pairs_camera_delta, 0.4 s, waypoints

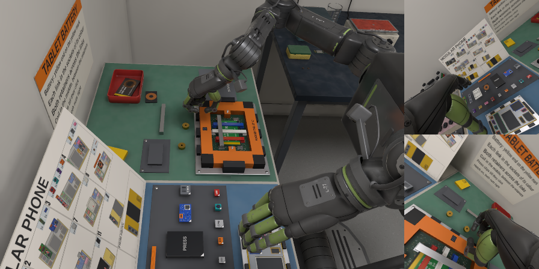R -3 -65 947, -4 68 73, -100 -1 -5, 7, tips 18 31 107, 18 63 108, 7 43 74, -9 40 63, -21 39 57. L 127 146 510, -7 68 73, 100 2 7, 96, tips 15 12 123, 21 -106 124, 4 -106 125, -13 -107 122, -28 -104 102. Base. Camera 710, 7 -68 -73

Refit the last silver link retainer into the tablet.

R: position x=-94 y=-27 z=+18 rotation rx=-0.1 ry=+1.0 rz=-1.6 grip=+1 thumb thumb_x=+0 thumb_y=+0 thumb_z=+0 index index_x=-1 index_y=+0 index_z=+0 middle middle_x=+0 middle_y=+0 middle_z=+0 ring ring_x=+0 ring_y=+0 ring_z=+2 little little_x=+0 little_y=+0 little_z=+2 | L: position x=+0 y=+0 z=+0 | base forward=+0 left=+0 turn_left=+0.0
